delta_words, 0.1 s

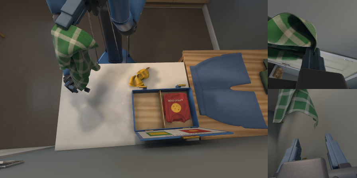R -205 603 212, 51 -75 -42, -63 0 -77, 50. L -133 250 231, -43 17 -88, -8 -99 -15, 3. Base. Camera 947, 7 95 31, 100 -7 0

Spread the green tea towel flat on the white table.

R right 6 up 9 near 10 tipnear 2 tipright 3 close 8 L right 0 tipaway 0 close 2 B500500500
